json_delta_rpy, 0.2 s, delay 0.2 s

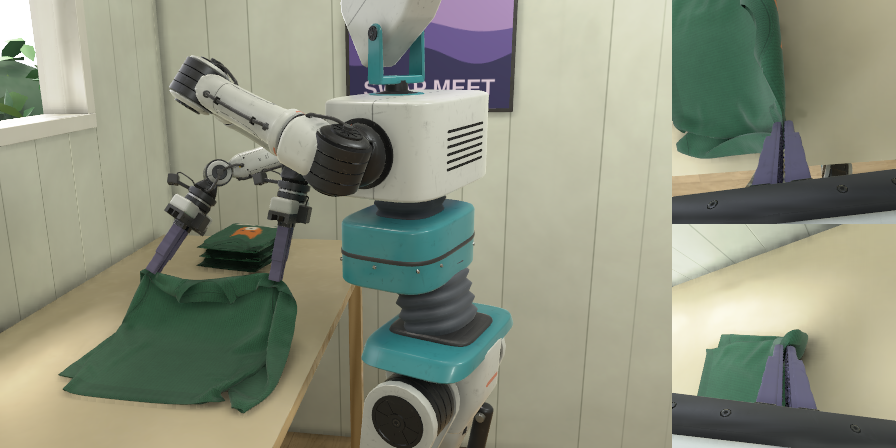R 612 130 925, 26 60 -76, 27 -80 -54, 5. L 336 42 927, 10 26 -96, 31 -92 -22, 4. Base. Camera -487 1089 1379, 52 -82 -25, -85 -53 -2

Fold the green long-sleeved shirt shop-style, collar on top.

{"right": {"position": {"x": 5.7, "y": -14.8, "z": -14.5}, "rotation": {"roll": -0.9, "pitch": -0.4, "yaw": -0.2}, "grip": 0.05}, "left": {"position": {"x": 5.4, "y": -15.5, "z": -15.7}, "rotation": {"roll": -0.4, "pitch": -0.1, "yaw": 0.2}, "grip": 0.01}}
